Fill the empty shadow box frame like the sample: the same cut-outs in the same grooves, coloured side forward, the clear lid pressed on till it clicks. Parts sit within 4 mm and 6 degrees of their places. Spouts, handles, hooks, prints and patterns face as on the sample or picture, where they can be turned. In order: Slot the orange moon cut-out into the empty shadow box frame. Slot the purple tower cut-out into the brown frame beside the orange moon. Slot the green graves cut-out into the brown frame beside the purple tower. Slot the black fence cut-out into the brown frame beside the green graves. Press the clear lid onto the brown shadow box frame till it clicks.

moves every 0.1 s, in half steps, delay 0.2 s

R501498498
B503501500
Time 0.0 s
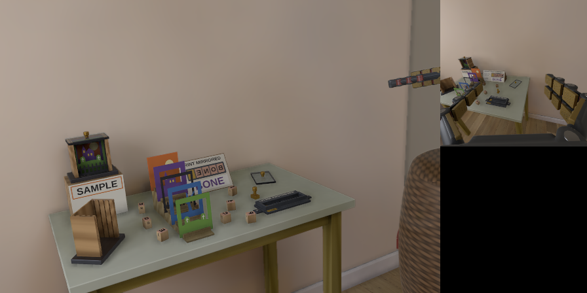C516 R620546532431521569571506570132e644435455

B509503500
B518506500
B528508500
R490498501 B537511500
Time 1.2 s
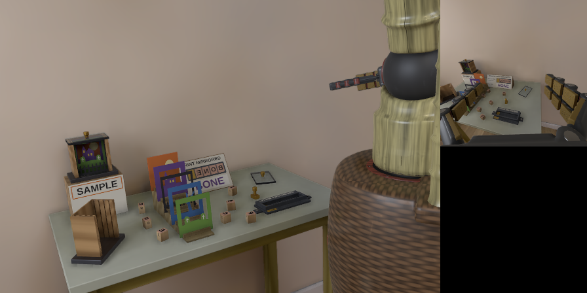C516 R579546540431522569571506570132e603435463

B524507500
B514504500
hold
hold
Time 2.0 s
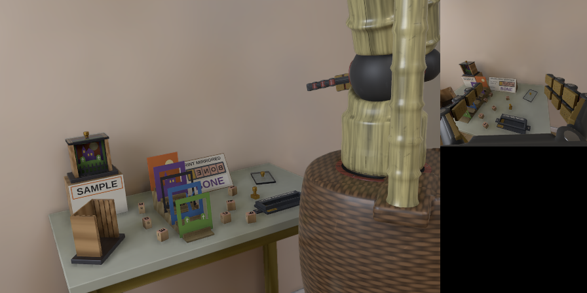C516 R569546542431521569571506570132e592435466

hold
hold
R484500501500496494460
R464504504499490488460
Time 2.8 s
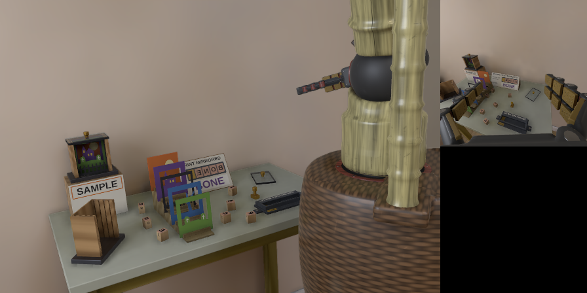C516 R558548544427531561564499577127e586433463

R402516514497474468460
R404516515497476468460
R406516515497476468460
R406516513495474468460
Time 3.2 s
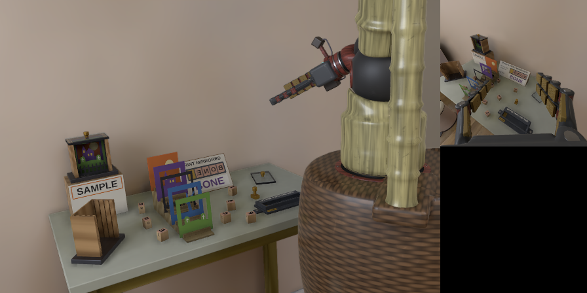C516 R538553548427549547548488587093e581430460

R404518514494474466460
R404518515497476468460
R404516515497476468460
R406516513497474468468
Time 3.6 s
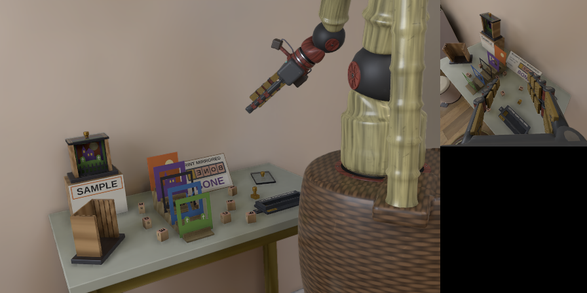C516 R518557551434567533528482594056e576428465

R404516515497474468500
R404518515497474470500
R404516515497474470500
R406514513497474470500
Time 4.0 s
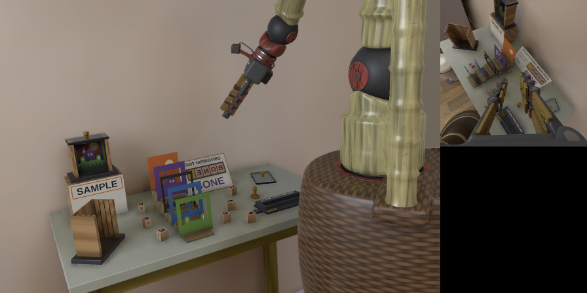C516 R499561554447582520506480598024e566426478

R406514513495476470500
R406516513495476470500
R408516512497474468500
R408516512497474468500
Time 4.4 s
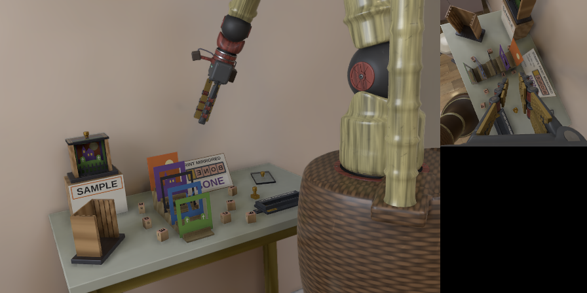C516 R479565558464593509485484598024e550429490

R408516514497474470500
R408518514497476470500
R408522514497476470500
R414528513498476471500
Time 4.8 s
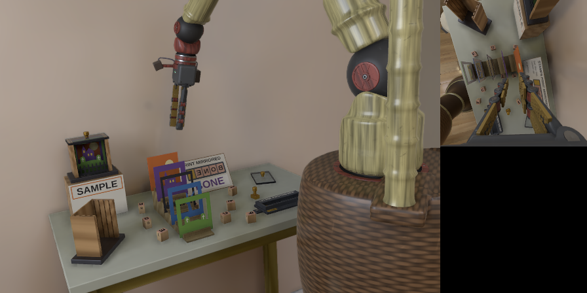C516 R460569561485599502465493593024e532440499

R442548507499484482500
R475562501500492492500
R499556498
R506536498
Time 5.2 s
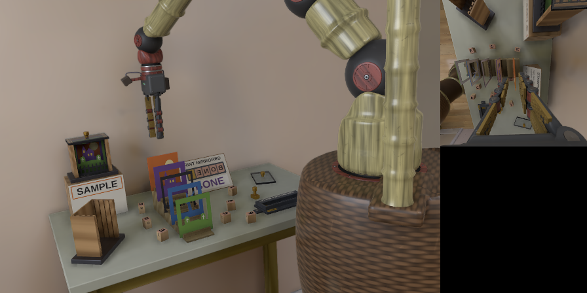C516 R447579563501600500453501588024e516454505

R504516499
hold
R500498500
hold
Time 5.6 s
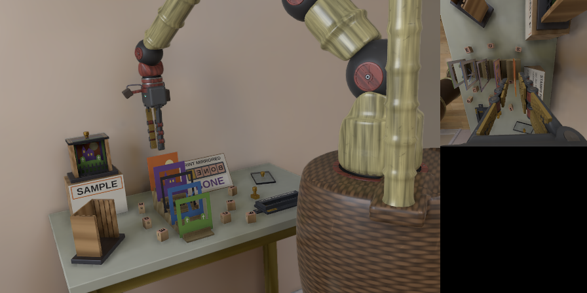C516 R447584563500600500453500588024e515456506

hold
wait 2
R503494497
R505492496
hold
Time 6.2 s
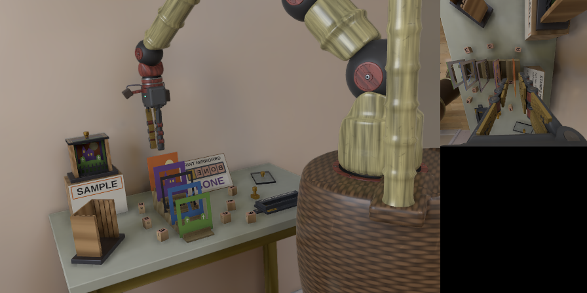C516 R447584563500600500453500588024e515456506

hold
hold
R505508503
R508520506
R510530505499500498500
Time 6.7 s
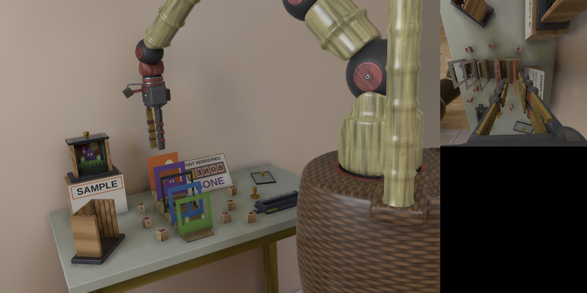C516 R448583563500600500453500588024e515456506

R506528505499500498476
R504526501
R502520499
R503510497
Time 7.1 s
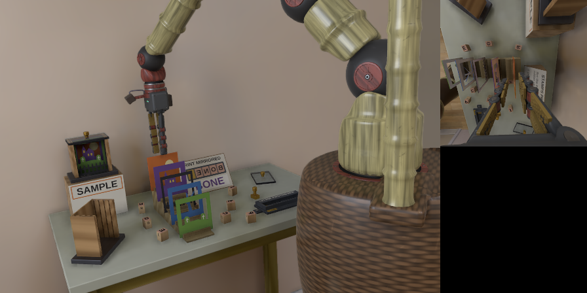C516 R449590564501600499453501588024e513460508

R501500498
hold
hold
hold
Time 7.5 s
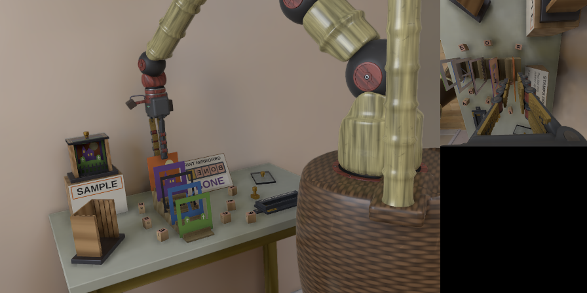C516 R449592564501600500453501588010e513460509

hold
hold
R501478498
R500458494
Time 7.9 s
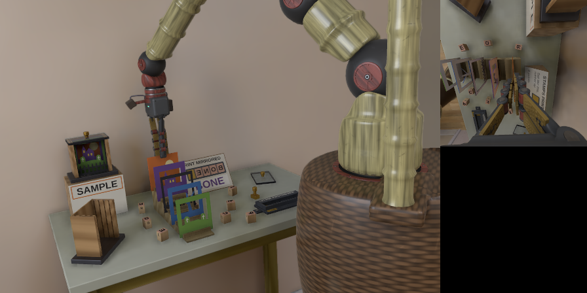C516 R449592564501600500453501588001e513460509

R487438479501492502500
R475438457500484500500
R456450434500474500500
R444472414500466500500
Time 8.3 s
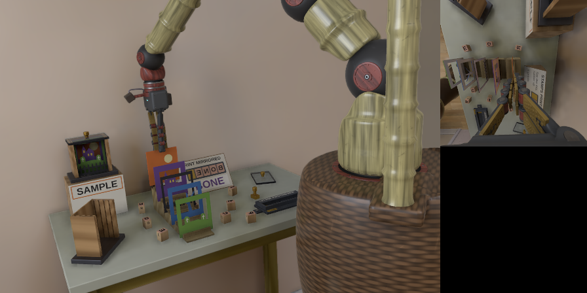C516 R448586563500600500452500588001e514457506

R437484406500462500500
R437484406500462500500
R438482410498462501500
R440482409498462501500
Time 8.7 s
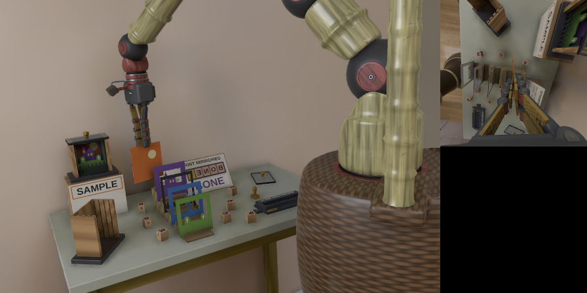C516 R437579548500600500434500575001e511453497

R440484409498462501500
R438484410498462501500
R438484410498464501500
R441484411499464502500
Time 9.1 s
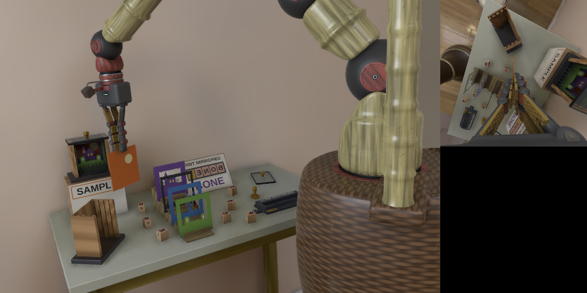C516 R423576527501600500415501552001e504454486

R441482413499464502500
R445484418499464502500
R459494437498472501500
R476508459498482501500
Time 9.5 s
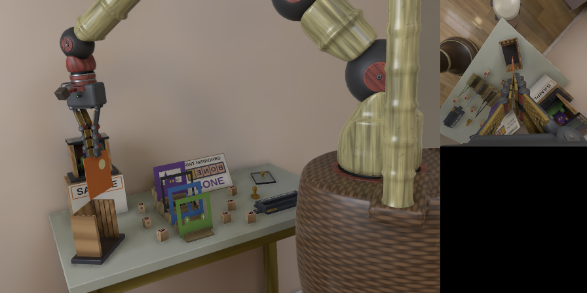C516 R410573509501600500404501529001e498456477

R491516482
R499516496501498502500
R504510501
hold
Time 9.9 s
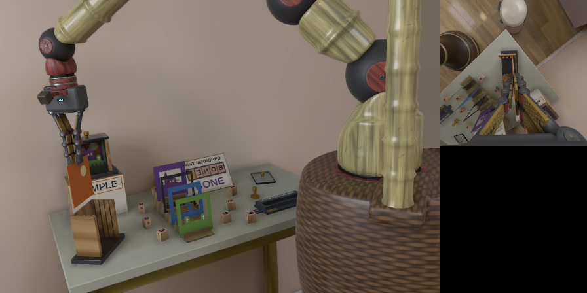C516 R405575501501600499402501518001e495459475

hold
hold
R502496501
hold
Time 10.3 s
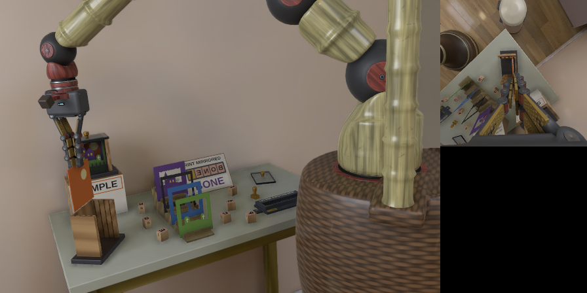C516 R405576501500600500402500517001e495459475

hold
R503496503
hold
R503496503
hold
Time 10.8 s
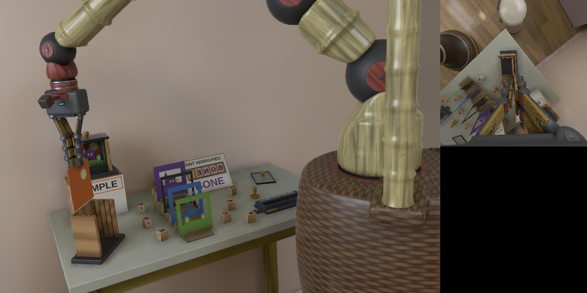C516 R405576501500600500402500518001e495459475

hold
hold
R504502501
R504510501
R504514501
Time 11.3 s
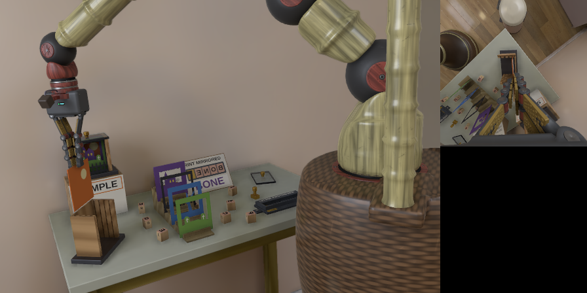C516 R405577502500600500402500518001e495459475

R502514501
R502518501
R502528501
R504542501
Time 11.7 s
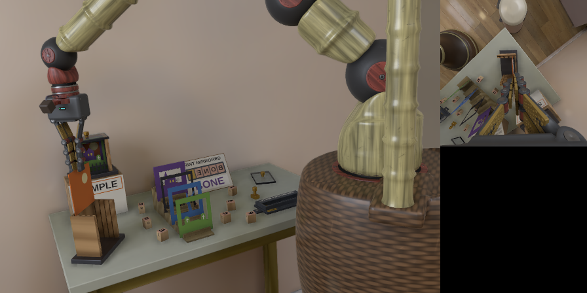C516 R405580502500600500402500518001e494461476

R504556501
R504566501
R502564501
R502560501
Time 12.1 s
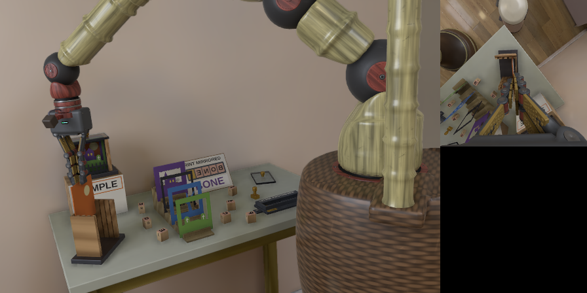C516 R405592502501600500402501518001e491466477

R504552501501500502510
R506540498
R504526499
R504512499
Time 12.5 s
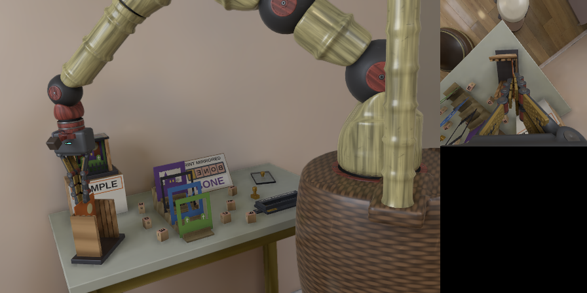C516 R405603502500600500402500518001e487472478

R502502501
R502502501500500500494
hold
hold
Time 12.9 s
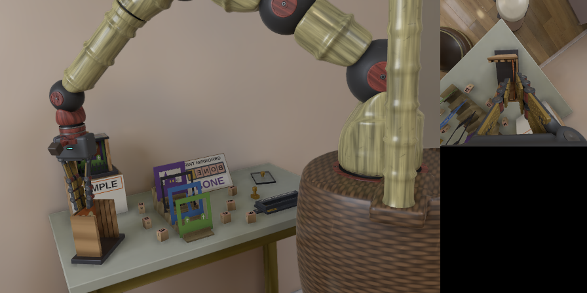C516 R405604502500600500402500517015e487473478

R504502501
hold
hold
R507482502
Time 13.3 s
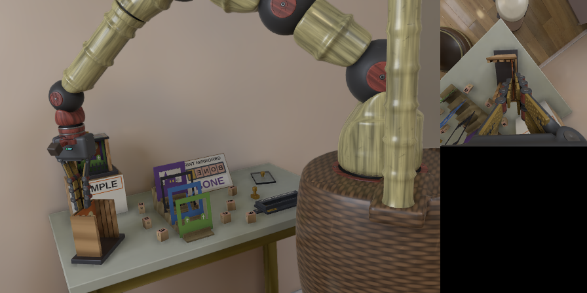C516 R404605502500600500402500517007e487473478

R513464509499504498517
R534454532500516500500
R560460555498528501500
R577468571498536501500
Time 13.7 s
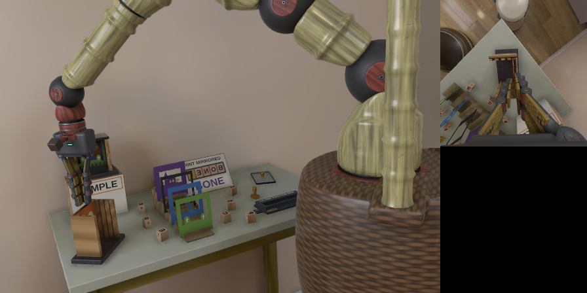C516 R407600504500600501402500522007e490469478

R579470577500540500500
R579472577499540498500
R579472577499540498500
R579472577499540498500
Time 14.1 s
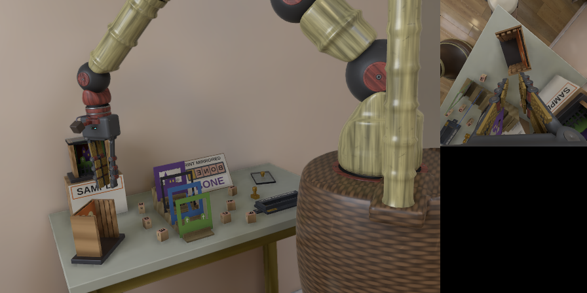C516 R422594519499600500412500547024e499460486

R579472577501540498500
R579472577502540499500
R579472577502540499500
R579470577499538498500
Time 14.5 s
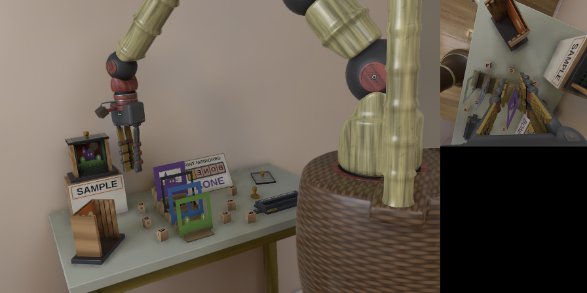C516 R438589534500600500428500570024e509454492

R578474575499538498500
R566486562499532498500
R549500546501524498500
R526512524501512498500
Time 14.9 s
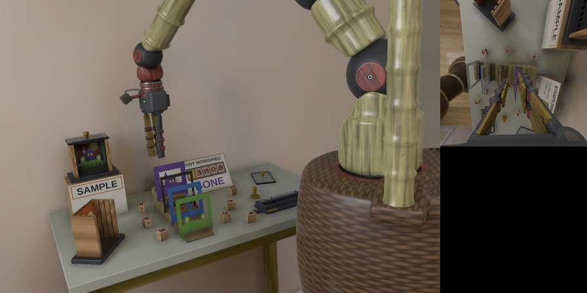C516 R452585549500600499449501586024e518450499

R509520508502504499500
R501514498
R501504496
hold
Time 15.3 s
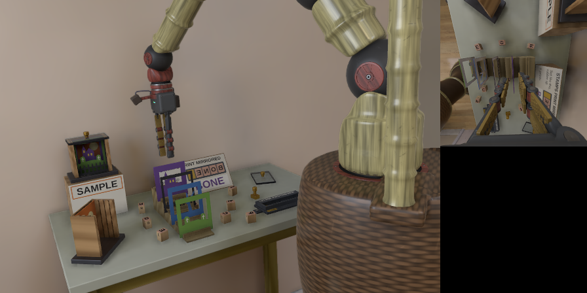C516 R456589552500600500454501589024e518452501

hold
hold
hold
hold
R499498496
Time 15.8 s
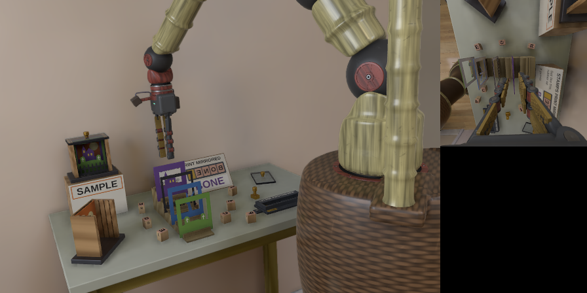C516 R455589552500600500453500588024e518452501

hold
hold
hold
R504512499
R505528496500500500476
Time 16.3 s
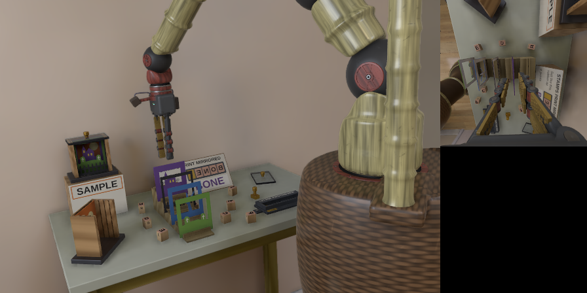C516 R455589552500600500453500588024e518452501

R505536496
R501530498
R501516498
R503504497
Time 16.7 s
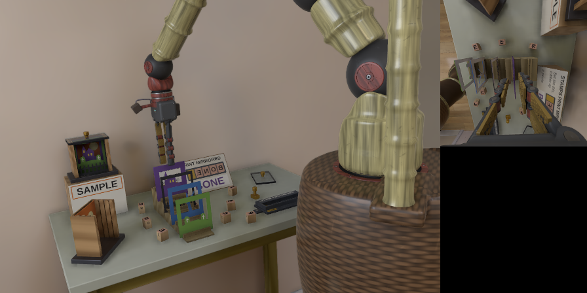C516 R455595552501600500453501588022e516455502

R504496499
hold
hold
hold
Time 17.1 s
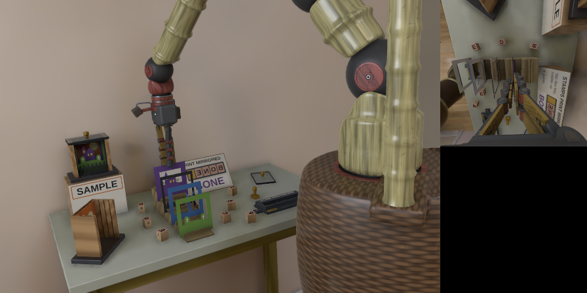C516 R456596552500600500453500588001e516455503

hold
R501478498
R501456496
R492428488500494500500
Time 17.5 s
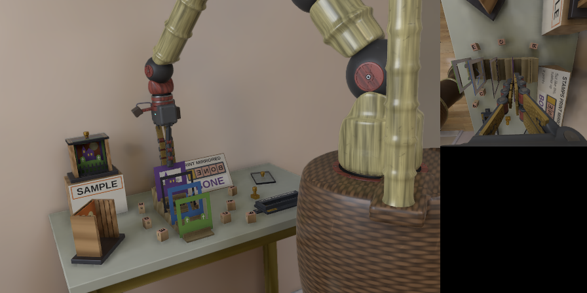C516 R456595552501600500453501588001e516455502

R480418475500488500500
R457430454500478500500
R442454436500468500500
R432476424500462500500
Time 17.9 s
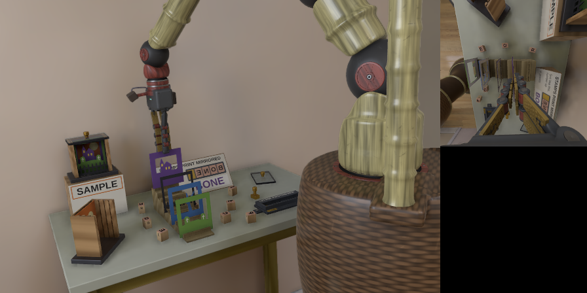C516 R451581547500600500446500584001e519448496

R429482423498460501500
R431482422498462501500
R432480426498462501500
R434482425498462501500
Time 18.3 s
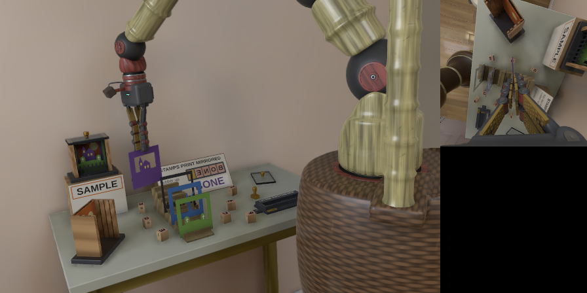C516 R437577532501600500426500567001e513449488

R434484425499460502500
R434484424499462502500
R434484425501462502500
R435484427500462500500
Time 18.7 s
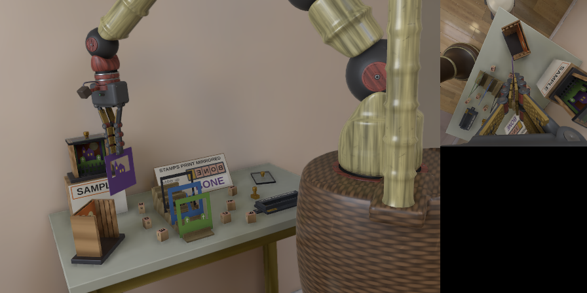C516 R423574516501600500410500545001e506451481

R438484431498464501500
R453494447498472501500
R469508465499482502500
R489518484
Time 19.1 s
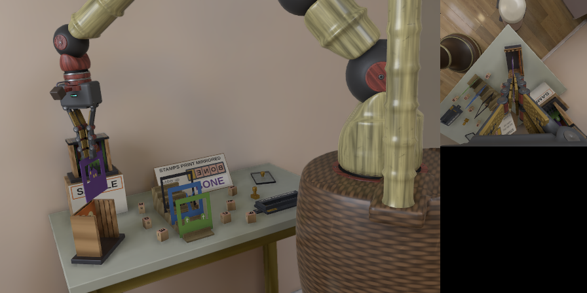C516 R410572503501600500402501522001e500455475

R499514496499496502500
R504508501
R504502501500500500500
hold
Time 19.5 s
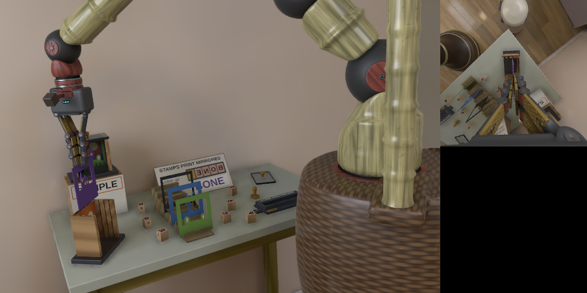C516 R408576500500600500402500517001e498457474

R502496501
hold
hold
hold
R505496503
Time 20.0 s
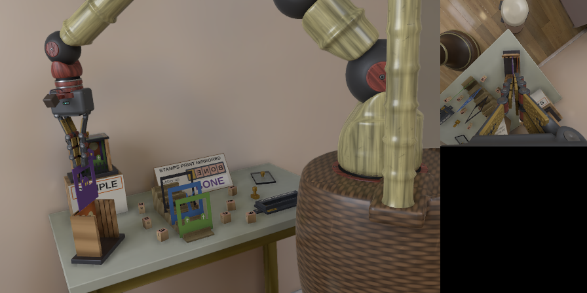C516 R408576500501600500402501518001e498457474

R507496502
hold
hold
hold
R501502502
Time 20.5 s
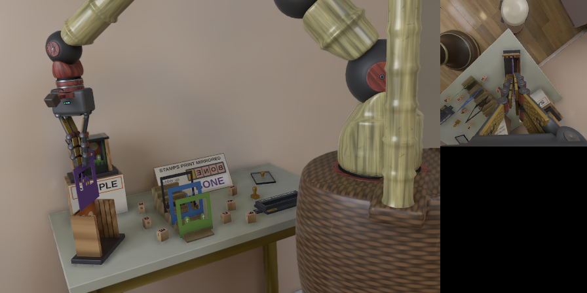C516 R409576501501600500402501518001e498457475

R501510502501500502500
R501516502
R502516501
R504518501
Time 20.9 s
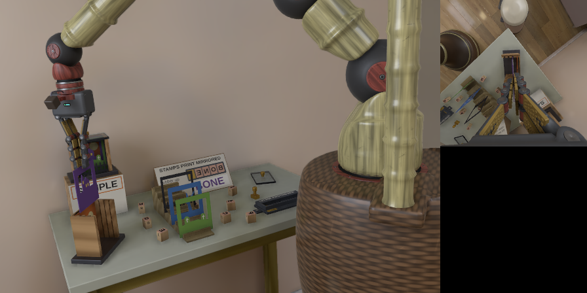C516 R408578501500600500402500518001e497458475

R504526501
R504542501
R502558499
R502568499
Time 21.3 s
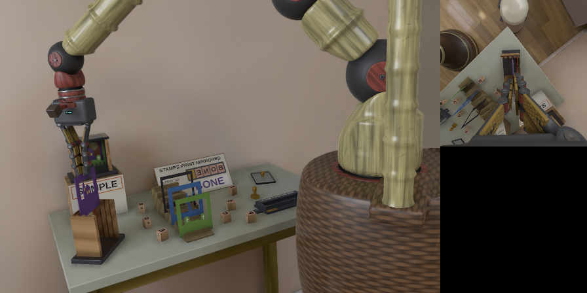C516 R408584501500600500402500518001e495461475

R502570501
R502564501
R504558501501500502510
R504544501
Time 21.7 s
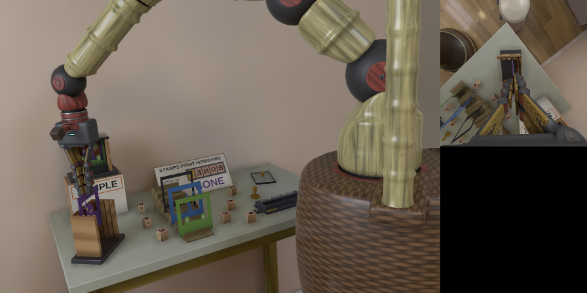C516 R408599501500600500402500518001e491468477

R504530501
R504512501
R504504499500500500505
R502506499499500498496
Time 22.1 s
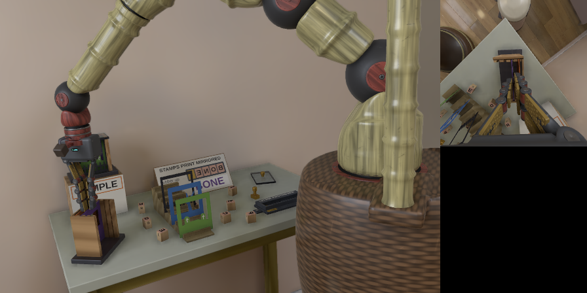C516 R408605501499600500402499518012e489471477

hold
hold
R506506500498500501500
hold
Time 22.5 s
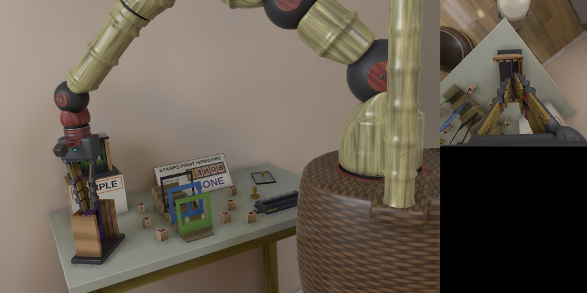C516 R408605501500600501402500518013e488472477

hold
hold
hold
R506484500499502498500
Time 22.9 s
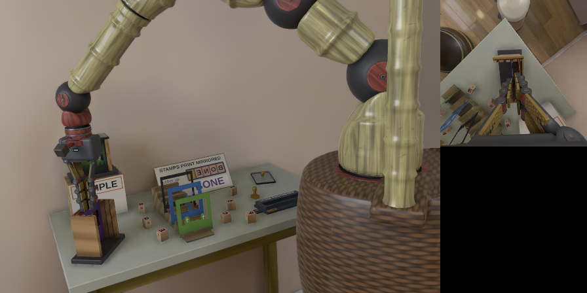C516 R408606501499600500402499518006e489472477

R515468502499504498518
R544462508500516500500
R579470514500528500500
R601480518500536500500
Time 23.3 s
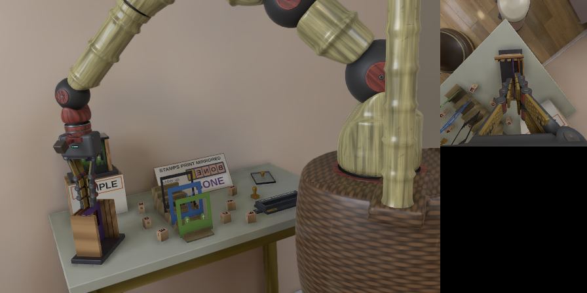C516 R411602502500600500402500522007e492467477

R604486520500540500500
R604490520499540498500
R604490520499540498500
R604490520499540498500
